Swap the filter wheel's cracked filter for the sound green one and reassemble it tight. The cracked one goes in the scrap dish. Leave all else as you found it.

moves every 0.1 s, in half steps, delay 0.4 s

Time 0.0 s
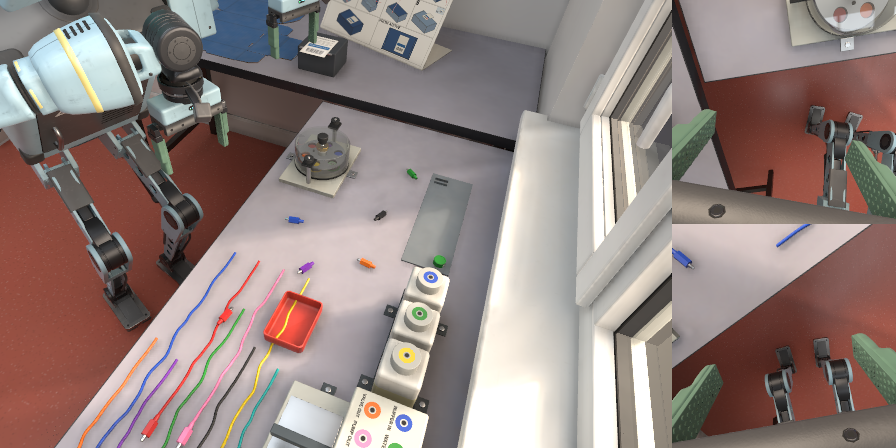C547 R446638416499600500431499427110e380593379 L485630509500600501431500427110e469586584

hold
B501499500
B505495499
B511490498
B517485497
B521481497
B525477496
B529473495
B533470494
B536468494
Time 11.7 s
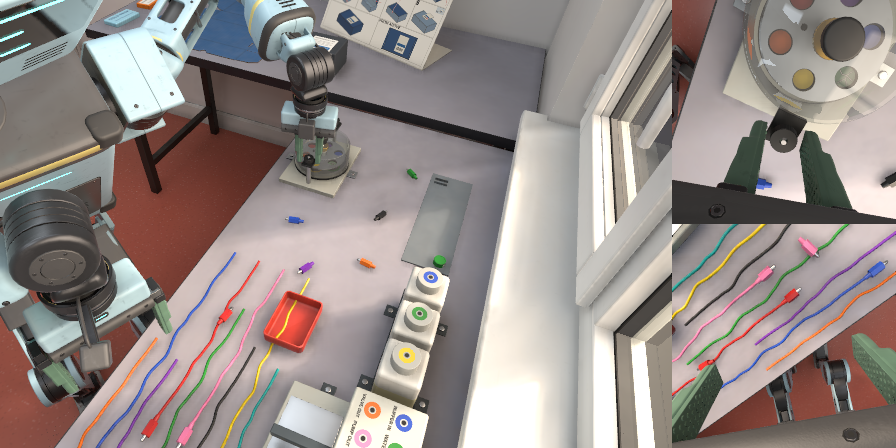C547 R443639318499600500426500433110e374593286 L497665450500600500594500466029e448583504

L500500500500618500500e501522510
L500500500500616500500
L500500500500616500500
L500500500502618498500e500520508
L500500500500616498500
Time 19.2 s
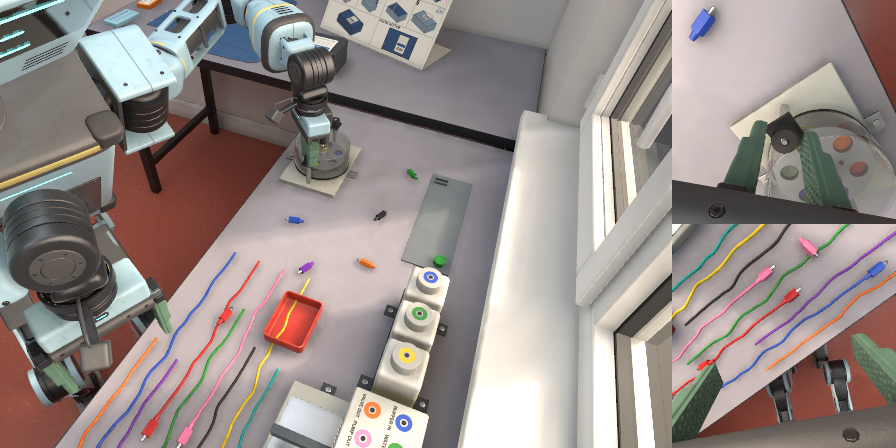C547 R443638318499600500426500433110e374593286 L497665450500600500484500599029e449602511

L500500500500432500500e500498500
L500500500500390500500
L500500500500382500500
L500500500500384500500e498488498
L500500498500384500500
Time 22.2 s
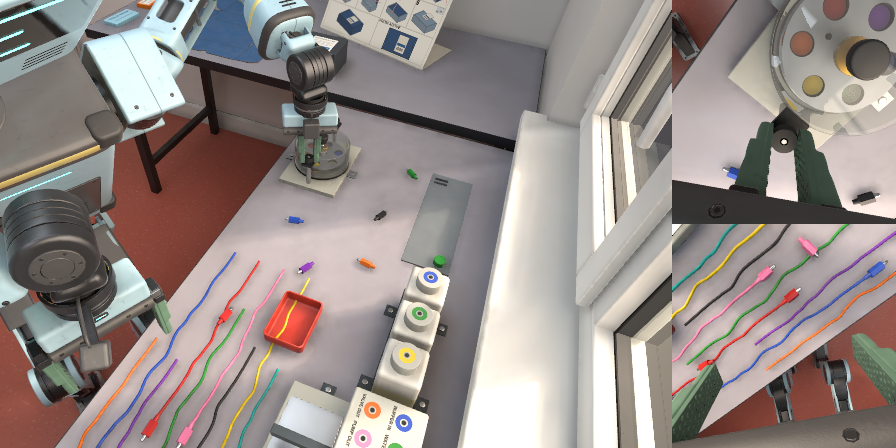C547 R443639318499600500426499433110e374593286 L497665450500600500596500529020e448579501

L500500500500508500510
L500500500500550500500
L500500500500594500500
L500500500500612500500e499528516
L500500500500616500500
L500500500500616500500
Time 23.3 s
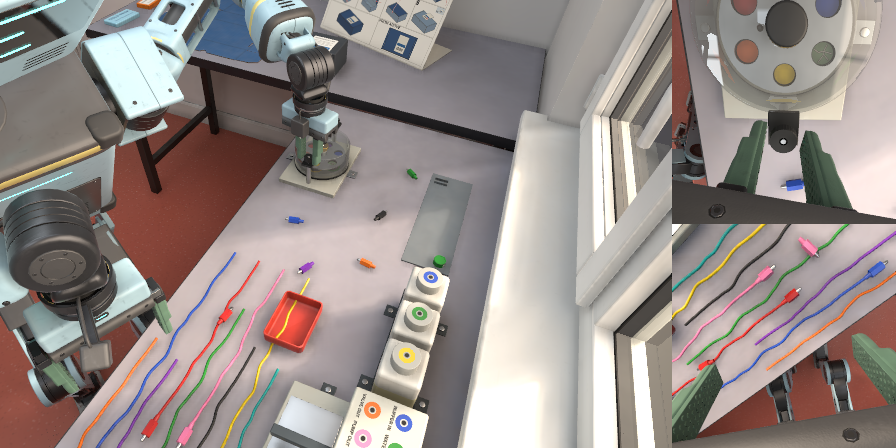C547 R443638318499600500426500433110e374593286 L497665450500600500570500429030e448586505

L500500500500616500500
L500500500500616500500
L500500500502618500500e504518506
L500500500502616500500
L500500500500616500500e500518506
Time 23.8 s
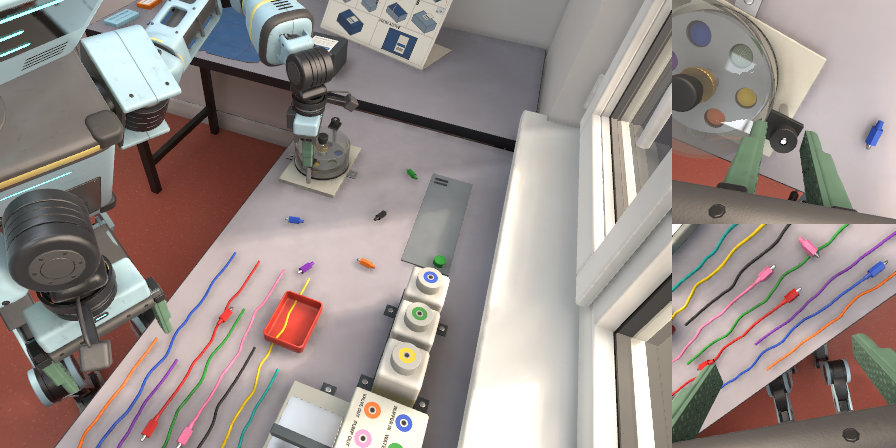C547 R443639318499600500426499433110e374593286 L497665450500600500468500405030e448592508

L500500500500616500500
L500500500500618500500e502518504
L500500500502616500500
L500500500500618500500
L500500500500618500500e500516504
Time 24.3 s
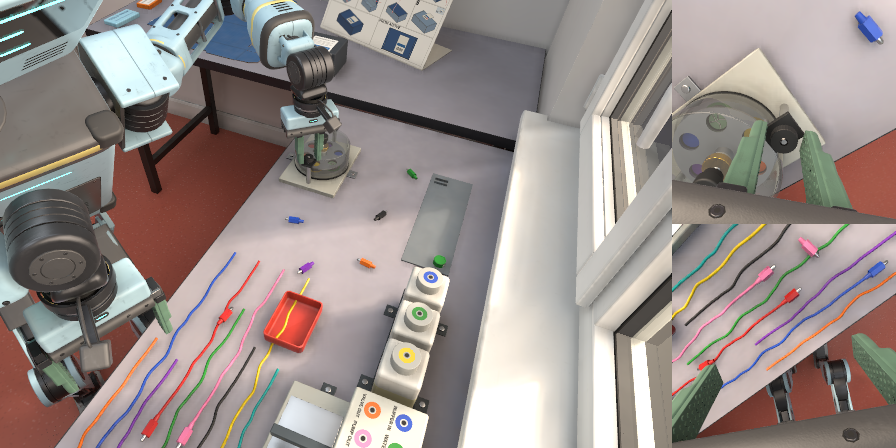C547 R443639318499600500426500433110e374593286 L497665450500600500401500486030e448596509

L500500500500616500500
L500500500500618500500
L500500500500618500500e502514504
L500500500500616498500
L500500500500616498500e500514502
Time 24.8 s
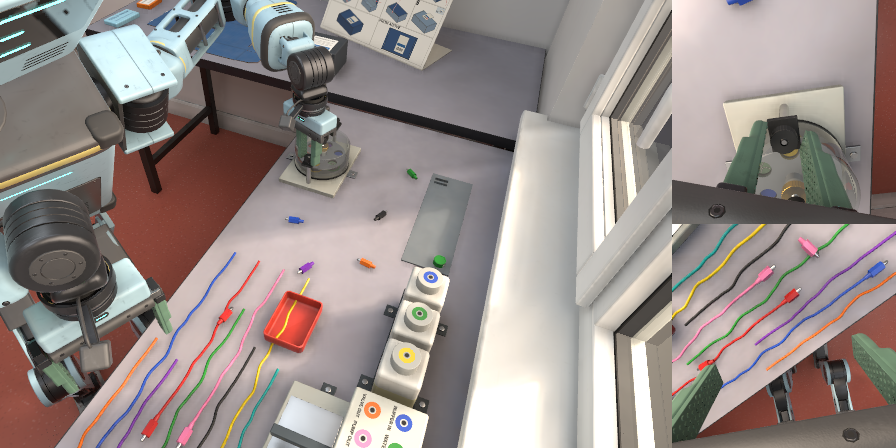C547 R443639318499600500426500433110e374593286 L497665450500600500443500582030e449600510

L500500500500600500470
L500500498500518500500
L500500500500430500500e500494498
L500500500500390500500
L500500500500382500500e500490498
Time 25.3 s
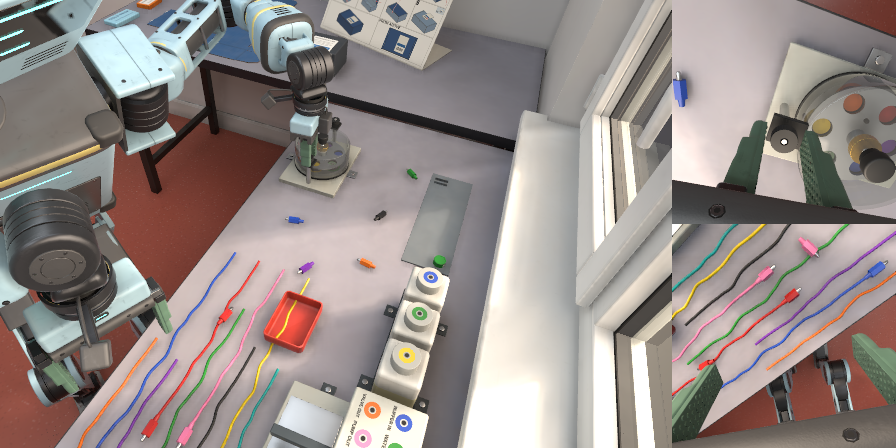C547 R443639318499600500426499433110e374593286 L497665451500600500547500588029e449604511

L500500500500384500500
L500500498500384500500e500488498
L500500498500382500500
L500500498498382500500e498490498
L500500498498382500500
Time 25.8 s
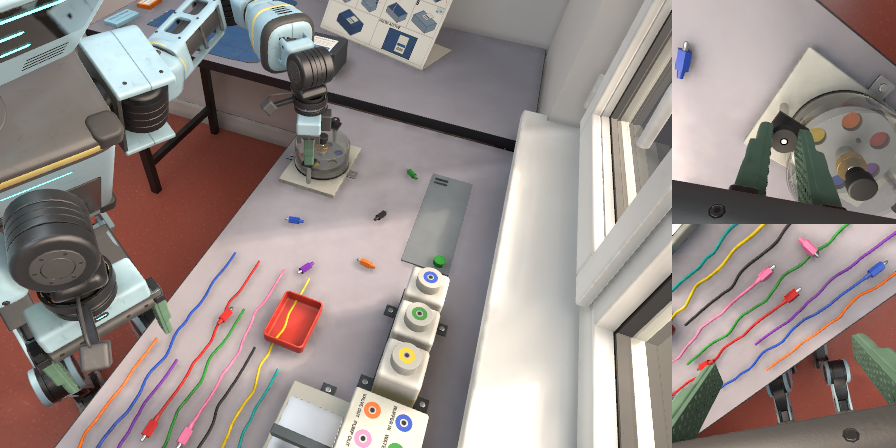C547 R443638318499600500426500433110e374593286 L497665451500600500479500598020e449601510

L500500498498382500500
L500500498498384500500e498486496
L500500498498384500500
L500500498498382500500e500488496
L500500498500384500500
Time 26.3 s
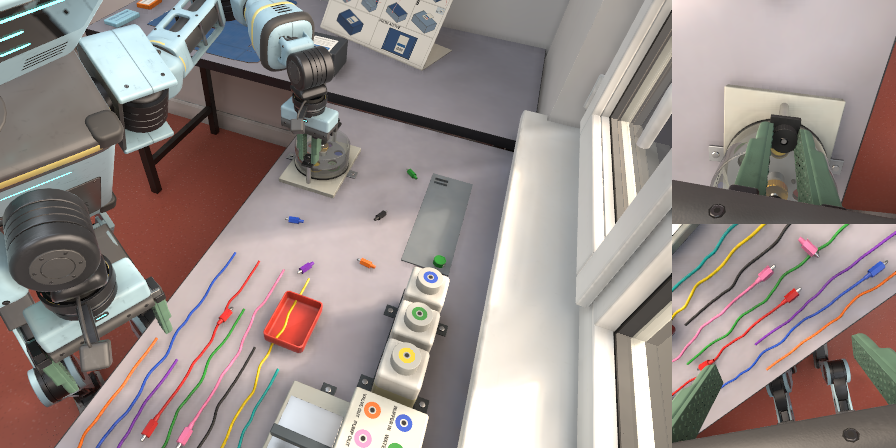C547 R443638318499600500426499433110e374593286 L497665451500600500403500525020e449597509

L500500498500382500500
L502500498498382500500e498486496
L502500500498384500500
L502500500500384500500
L502500500500382500500e500482492
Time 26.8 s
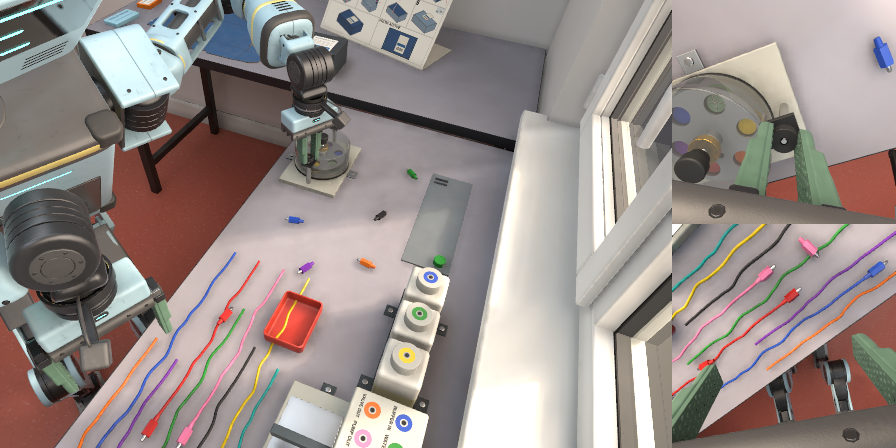C547 R443638318499600500426499433110e374593286 L497665451500600500434500425020e449592508

L502500500500382498500
L502500500500384498500
L502500500500382500500e498480492
L502500500500382500500
L502500500500382498500
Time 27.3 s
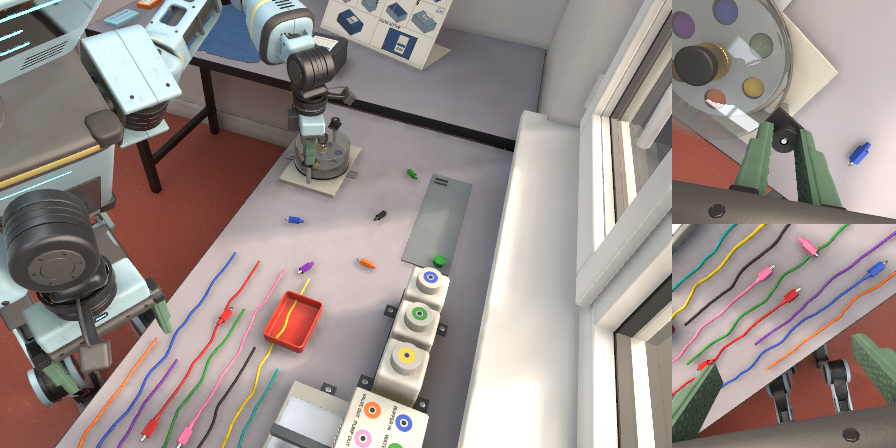C547 R443639318499600500426499433110e374593286 L497665451499600500538500407020e448587506

L500500500500382498500e497474488
L500500500500392500500
L500500500500432500500
hold
hold
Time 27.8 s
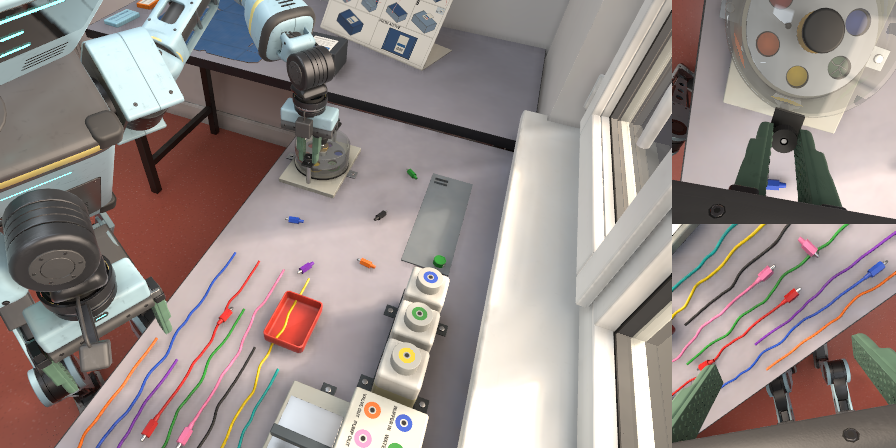C547 R443638318499600500426499433110e374593286 L497665450500600500600500492020e448580503

hold
L500500500500546498510
L500500500500592500500e499526514
L500500500500610500500
L500502500500610500500
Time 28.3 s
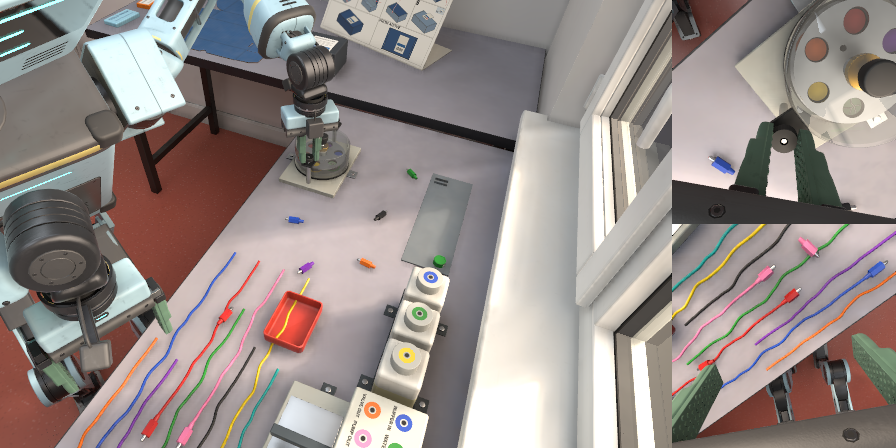C547 R443638318499600500426499433110e374593286 L497665450500600500594500533020e448578501

L500500500500612500500e503526514
L500500500500612500500
L500500500500610500500
L500500500502610500500e502522508
L500500500502612500500
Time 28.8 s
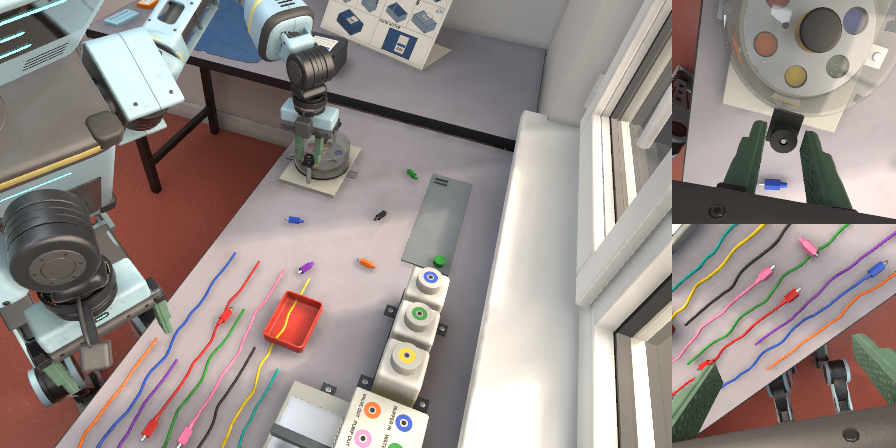C547 R443638318499600500426500433110e374593286 L497665450500600500586500450030e448585505

L500500500500610500500
L500500500500610500500e500520508
L500500500500612500500
L500500500500612500500
L500500500500610500500e502518506
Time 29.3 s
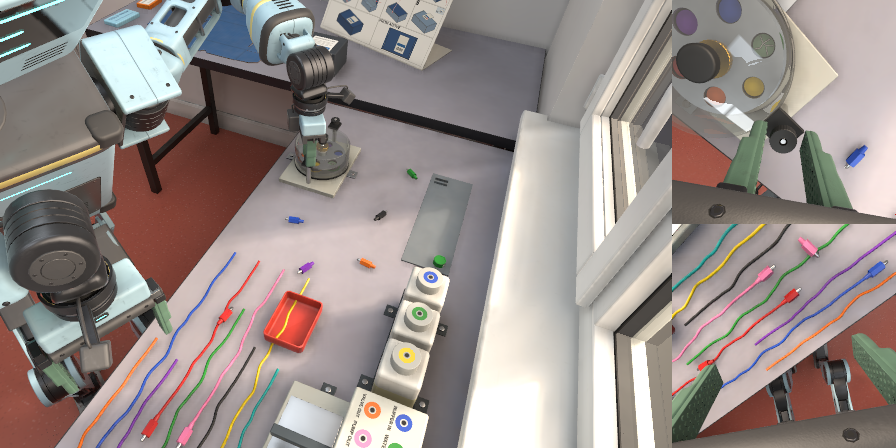C547 R443639318499600500426499433110e374593286 L497664450500600500500500400030e448590507

L500500500500612500500
L500500500500610500500e502518504
L500502500502610498500
L500500500500612498500e502516502
L500500500500612500500
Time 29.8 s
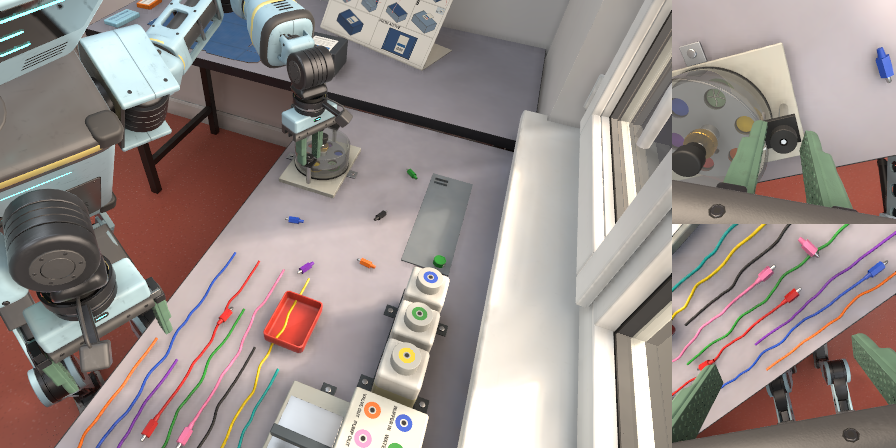C547 R443638318499600500426500433110e374593286 L497664450500600500413500450030e448595509

L500500500500596500470
L500500500500518500500e500508502
L500498500500434500500
L500498500500396500500
L500498500500390500500e500482494
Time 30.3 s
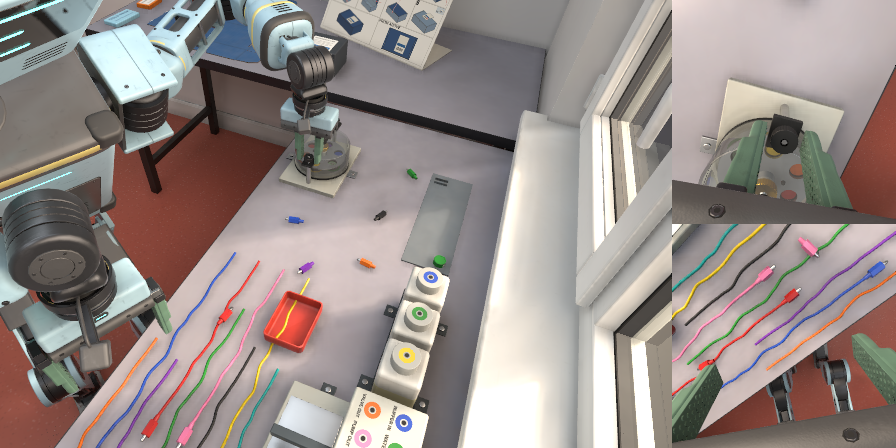C547 R443638318499600500426500433110e374593286 L497665450500600500413500550030e449599510

L500498500500390500500
L500498500500390500500e500488496
L500498500500390500500
L500496500500390500500
L500496500500390500500e500486496
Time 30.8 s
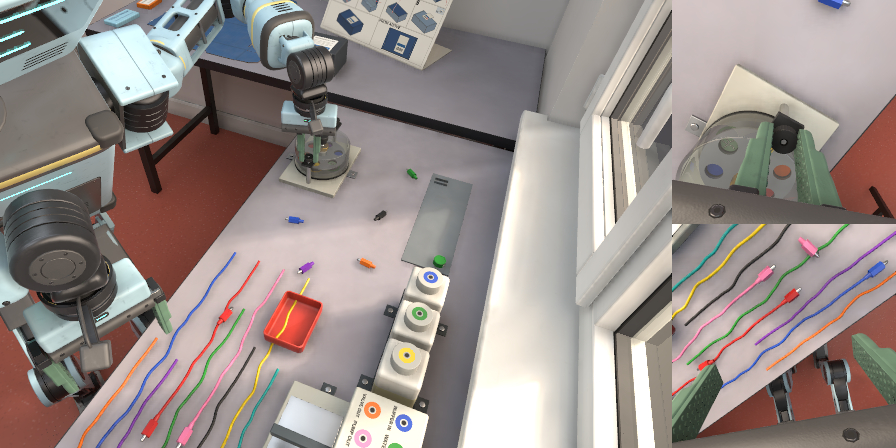C547 R443638318499600500426499433110e374593286 L497665451500600500401500485020e448595509

L500496500498388500500
L500496500498390500500
L500496500500392500500e498482492
L500496500500390500500
L500494500498388500500
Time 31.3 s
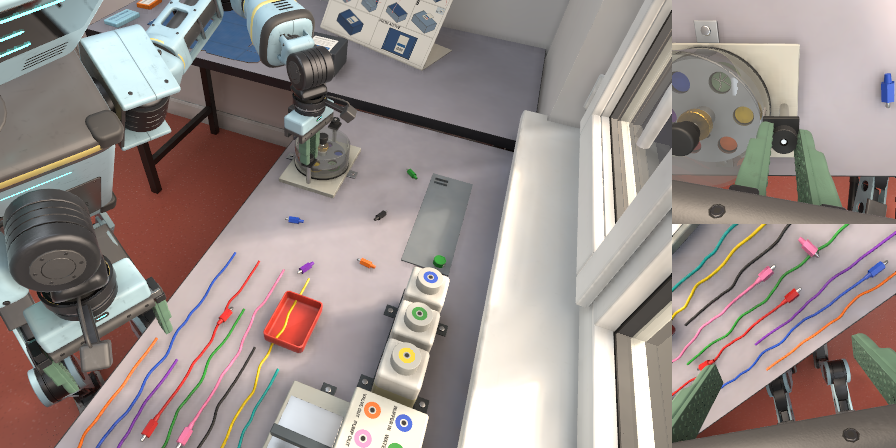C547 R443638318499600500426499433110e374593286 L497664451500600500463500407020e448591508

L500494500498390500500e498480492
L500494500500392500500
L500494500500390500500
L500494500500390500500e495478490
L500492500500390500500
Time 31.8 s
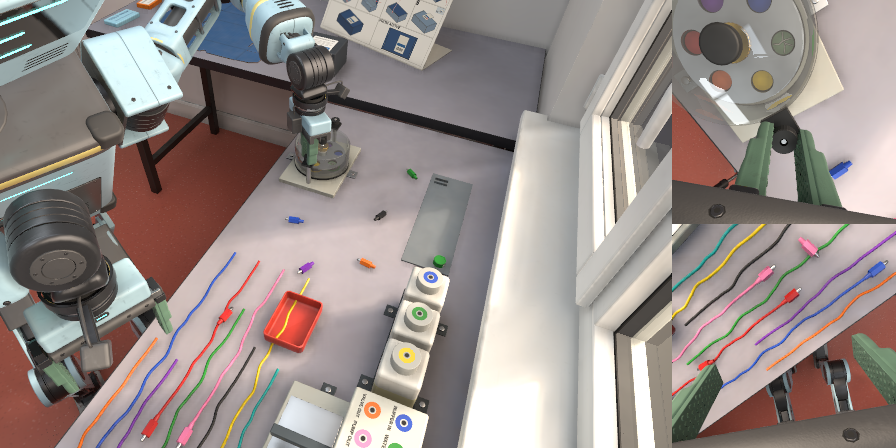C547 R443638318499600500426499433110e374593286 L497664451500600500561500421020e448586505

L500498500500398500500
L500500500500436500500
L500500500500478500500
hold
hold
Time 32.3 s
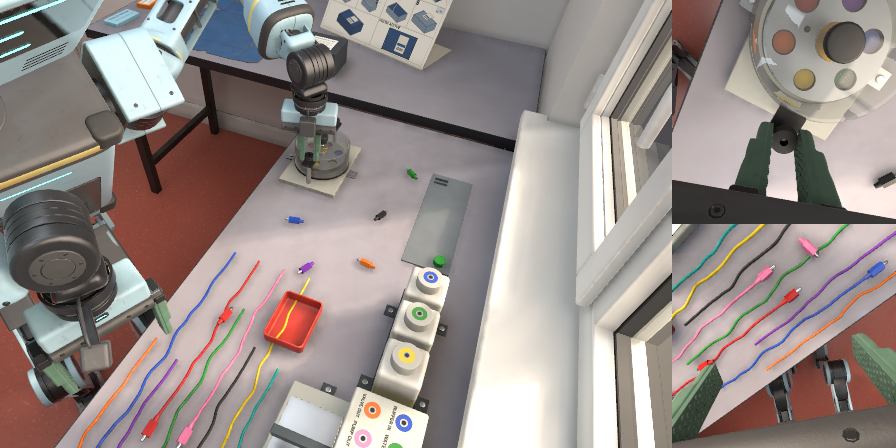C547 R443639318499600500426499433110e374593286 L497663451500600500599500512020e448579502

L500488500500504500500
L500474500500514500500
L500464500500540500500e487510513
L498462500500568500500e485520519
L488474505500588500500e481522519
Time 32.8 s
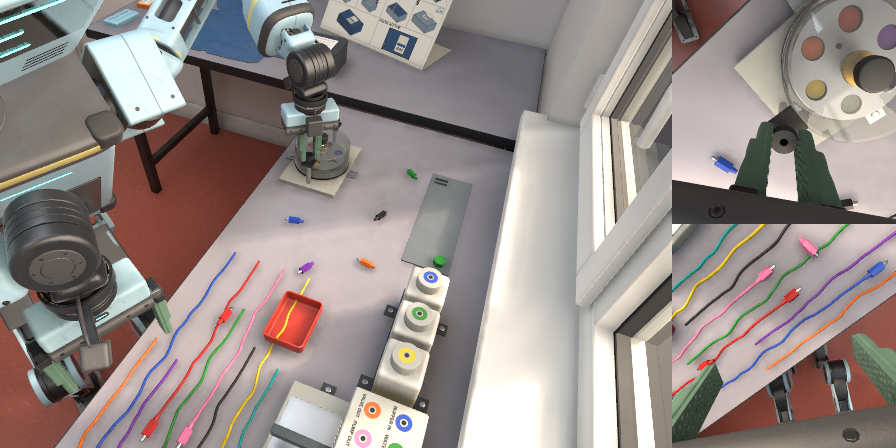C547 R443638318499600500426499433110e374593286 L497663451500600500596500530020e447578501

L476490507500594500500e475522521
L469506512500596500500e473526522
L465518512500598500500e473526520
L467526512502598500500e475526519
L469530512502596500500e479526517
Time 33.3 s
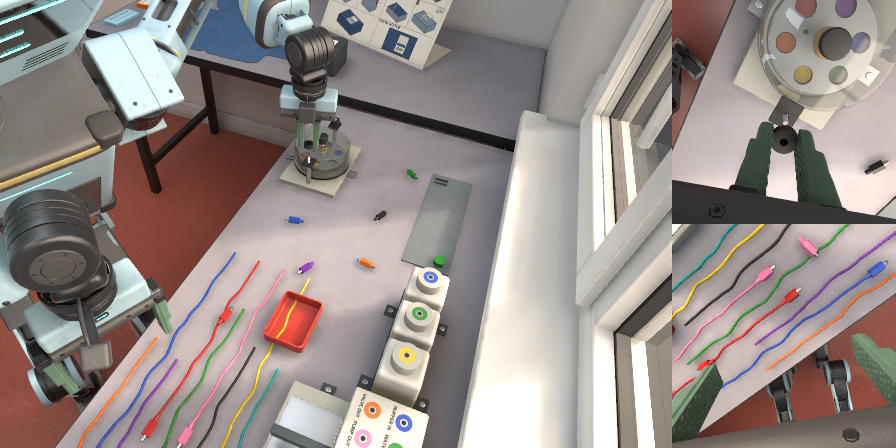C547 R443639318499600500426499433110e374593286 L495655451500600500597500474020e442582506

L472534510500598502500e483526515
L476536509500598500500e485524511
L484540507502598500500e496522508
L492544502502598500500e506520508
L498544500500596500500e512520505
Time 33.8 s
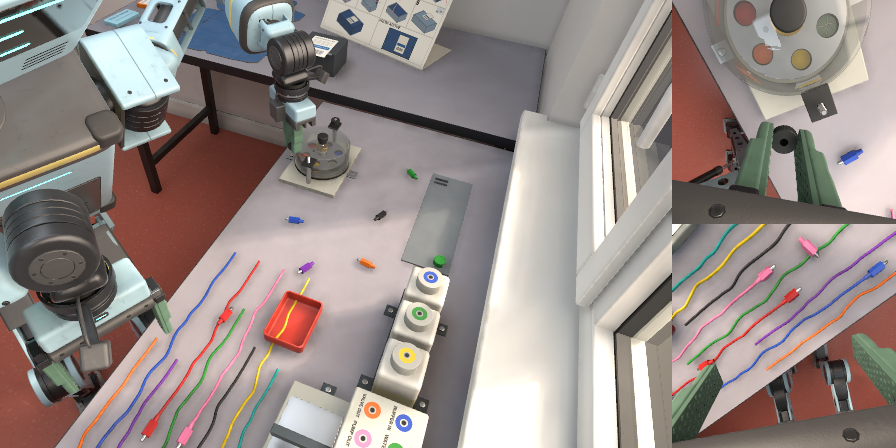C547 R443638318499600500426500433110e374593286 L486661454500600500538500408020e436589511

L500544500500592500500e514518503
L500542500500568500500e516512501
L500540500500542500500e516508499
L500530500500520500500e512506499
L500520500
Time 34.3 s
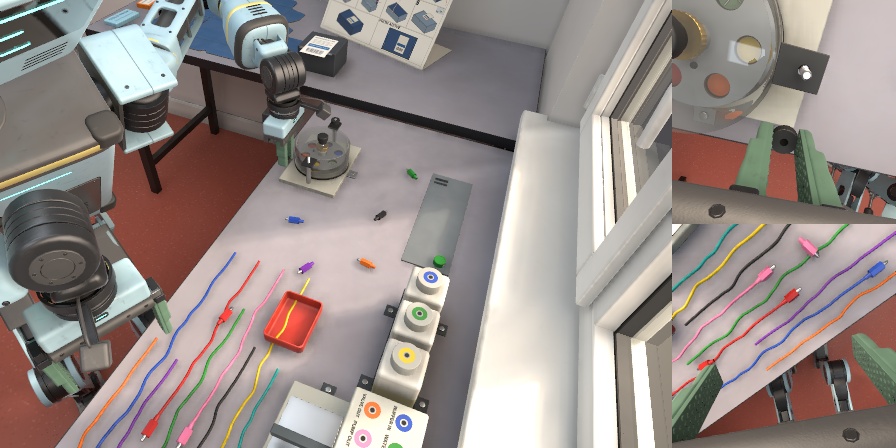C547 R443638318499600500426500433110e374593286 L483673455500600500450500413020e437595512

L500510500
hold
hold
L500502500500500500510
L500500500
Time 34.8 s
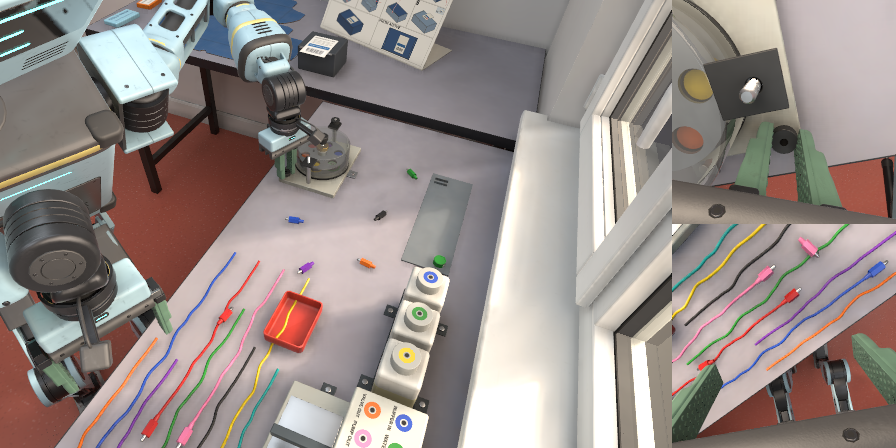C547 R443638318499600500426500433110e374593286 L483681455500600500428500431020e440597512

L498490500
L498476500
L500458500500504500500
L502444500500516500500e478494503
L504436506500544500500e474500505
